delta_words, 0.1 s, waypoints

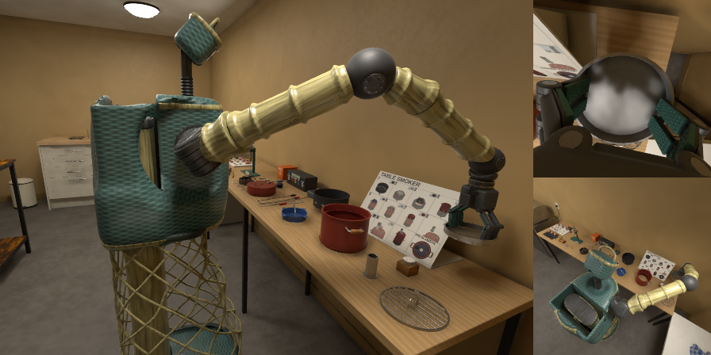R 660 361 806, 1 100 0, 22 0 -97, 105. Base. Camera 545, 1 24 97, 100 -3 0

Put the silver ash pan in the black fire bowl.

R left 39 up 30 away 34 tipleft 1 open 1 B501500500
